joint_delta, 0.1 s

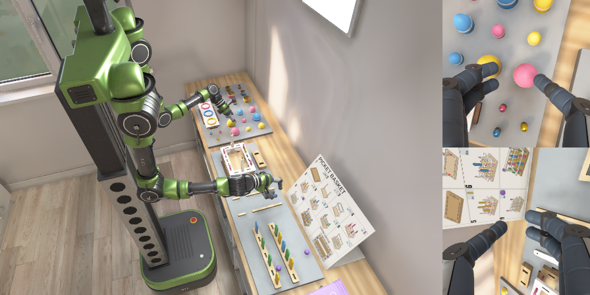R joints 12 -14 105 53 -24 119, 553 -269 972, 60 1 -80, -78 -17 -60, 22, tips 0 -20 145, 12 19 147, -12 19 147. L joints 27 0 92 40 -82 57, 530 367 904, 45 18 -87, 16 -98 -12, 43, tips 0 31 145, 12 -30 146, -12 -29 146. Torso joints 769. Base. Camera 178 -983 2070, 13 69 -71, 96 -26 -7

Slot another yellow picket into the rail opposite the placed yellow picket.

R592559501285311666499t500500500i500500500m500499500 L500500500500500500501t500500500i500500500m500500500 B500500500
